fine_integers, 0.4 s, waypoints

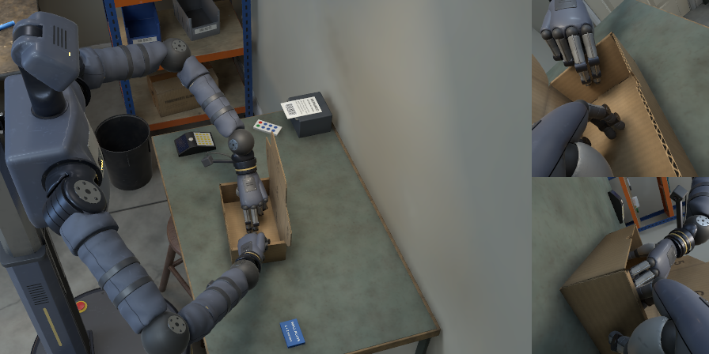R 481 -165 42, 50 23 -83, -6 97 23, 12, tips 16 43 123, 23 72 125, 6 70 125, -10 43 57, -22 42 51. L 483 -6 17, 1 0 -100, -2 100 0, 72, tips 16 -3 124, 24 -92 125, 6 -88 125, -10 -41 65, -21 -40 59. Base. Camera 221 -1229 1543, 17 66 -74, 97 -25 0
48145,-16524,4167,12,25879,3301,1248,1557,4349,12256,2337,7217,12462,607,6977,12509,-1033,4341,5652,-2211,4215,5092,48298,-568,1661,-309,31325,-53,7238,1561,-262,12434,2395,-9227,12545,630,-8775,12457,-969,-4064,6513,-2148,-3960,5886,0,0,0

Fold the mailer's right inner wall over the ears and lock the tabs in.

48116,-16798,4468,-61,25857,3616,0,1753,6923,10961,2236,6312,12261,507,5167,11805,-1061,4343,5612,-2177,4220,5087,48170,-187,330,-287,31383,10,7663,1463,-119,12438,2373,-9336,12539,609,-9275,12562,-972,-4057,6435,-2129,-3962,5896,-6,0,-4
